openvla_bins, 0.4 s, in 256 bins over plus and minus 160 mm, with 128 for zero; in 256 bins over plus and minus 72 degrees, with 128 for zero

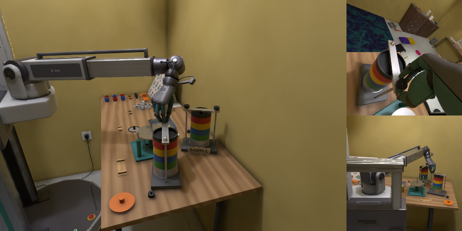R -34 11 862, 0 92 40, -55 33 -77, 23, tips 14 29 122, 24 67 123, 6 68 123, -8 30 72, -16 30 62. Base. Camera 1376, 0 -91 -40

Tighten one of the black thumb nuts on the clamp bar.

128 128 128 128 128 128 81 128 125 128 128 131 128 128 131 128 128 128 128 128 128 128 128 128 128
